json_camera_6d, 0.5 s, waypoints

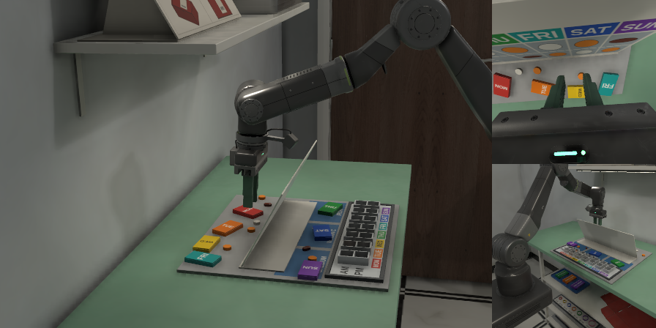R 9 77 1522, -3 95 30, -26 29 -92, 27. Base. Camera 645, -3 -96 -29
{"arm": {"position": [0.009, 0.077, 1.522], "rotation": [0.966, 0.104, -0.238, -0.258, 0.288, -0.922], "gripper": 0.027}, "base": [0.000, 0.000, 0.000]}

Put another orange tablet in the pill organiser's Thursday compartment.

{"arm": {"position": [-0.042, 0.163, 1.547], "rotation": [0.968, 0.056, -0.246, -0.251, 0.292, -0.923], "gripper": 0.027}, "base": [0.000, 0.000, 0.000]}
